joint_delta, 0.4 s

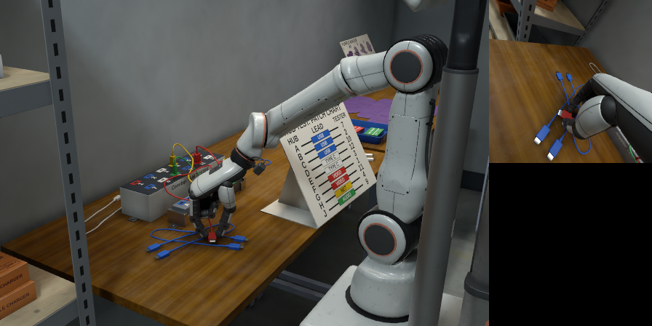R joints 6 -8 133 32 39 -80, 497 50 909, -3 -1 -100, 84 55 -4, 3, tips 22 51 176, 22 88 178, 9 62 101, -14 57 90, -30 57 81. Torso joints 434. Base. Camera -224 1035 1560, 50 -79 -36, -84 -54 1

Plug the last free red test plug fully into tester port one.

R499491491476516519497t501512496i501489497m500500493r500501494l500502495 B500500500
